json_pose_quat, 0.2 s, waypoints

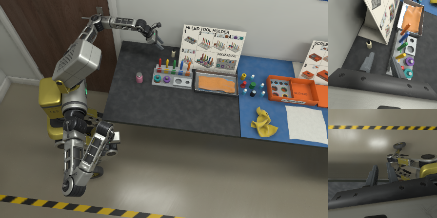R 208 -326 182, 0 0 -100, -100 7 0, 25. L 606 336 178, 64 -14 -76, -20 -98 0, 46. Base. Camera 317 -815 1387, 15 48 -87, 98 -20 6
{"right": {"position": [0.208, -0.326, 0.182], "rotation": [0.001, -0.683, 0.730, 0.001], "gripper": 0.025}, "left": {"position": [0.606, 0.336, 0.178], "rotation": [0.038, 0.932, -0.095, 0.347], "gripper": 0.046}, "base": [0.000, 0.000, 0.000]}

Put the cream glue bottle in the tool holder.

{"left": {"position": [0.623, 0.364, 0.158], "rotation": [0.042, 0.924, -0.099, 0.367]}}
